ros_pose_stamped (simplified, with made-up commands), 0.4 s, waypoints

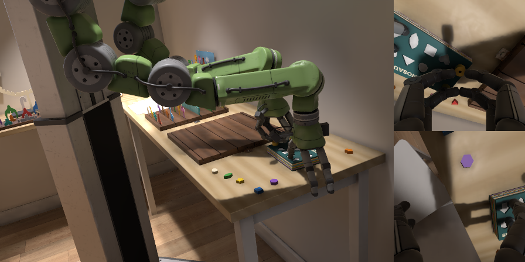R 526 4 0, -1 5 -100, -38 92 5, 126, tips 19 -94 133, 18 94 134, -18 94 133, -18 -94 134. L 428 193 19, 6 13 -99, -92 38 0, 14, tips 19 15 132, 18 -14 132, -18 -7 131, -18 7 131. Base. Camera 593 -839 454, -36 87 -34, 93 33 -16
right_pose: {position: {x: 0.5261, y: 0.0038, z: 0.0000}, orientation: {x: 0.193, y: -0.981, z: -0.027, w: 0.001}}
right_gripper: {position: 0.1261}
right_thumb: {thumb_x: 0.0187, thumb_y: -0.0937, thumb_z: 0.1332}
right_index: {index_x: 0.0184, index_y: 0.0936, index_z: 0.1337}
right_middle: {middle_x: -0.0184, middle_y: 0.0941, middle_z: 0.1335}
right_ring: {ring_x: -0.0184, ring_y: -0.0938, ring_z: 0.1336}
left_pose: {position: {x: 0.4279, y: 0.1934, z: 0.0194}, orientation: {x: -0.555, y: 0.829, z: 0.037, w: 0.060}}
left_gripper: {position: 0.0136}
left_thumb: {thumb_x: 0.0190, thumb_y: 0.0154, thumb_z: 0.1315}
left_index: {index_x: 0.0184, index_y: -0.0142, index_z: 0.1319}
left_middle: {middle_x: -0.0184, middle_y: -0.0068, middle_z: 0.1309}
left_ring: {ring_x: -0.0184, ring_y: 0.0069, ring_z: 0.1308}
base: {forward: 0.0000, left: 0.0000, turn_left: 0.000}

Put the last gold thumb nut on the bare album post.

right_pose: {position: {x: 0.5236, y: 0.0005, z: -0.0102}, orientation: {x: 0.192, y: -0.981, z: 0.003, w: -0.002}}
right_thumb: {thumb_x: 0.0187, thumb_y: -0.0936, thumb_z: 0.1332}
right_index: {index_x: 0.0184, index_y: 0.0816, index_z: 0.1413}
right_middle: {middle_x: -0.0184, middle_y: 0.0886, middle_z: 0.1372}
right_ring: {ring_x: -0.0184, ring_y: -0.0941, ring_z: 0.1335}
left_pose: {position: {x: 0.4389, y: 0.1803, z: 0.0174}, orientation: {x: -0.109, y: 0.991, z: 0.008, w: 0.073}}
left_gripper: {position: 0.0000}
left_thumb: {thumb_x: 0.0189, thumb_y: 0.0140, thumb_z: 0.1309}
left_index: {index_x: 0.0184, index_y: -0.0082, index_z: 0.1297}
left_middle: {middle_x: -0.0184, middle_y: -0.0048, middle_z: 0.1303}
left_ring: {ring_x: -0.0184, ring_y: 0.0057, ring_z: 0.1294}
base: {forward: 0.0000, left: -0.0001, turn_left: 0.000}
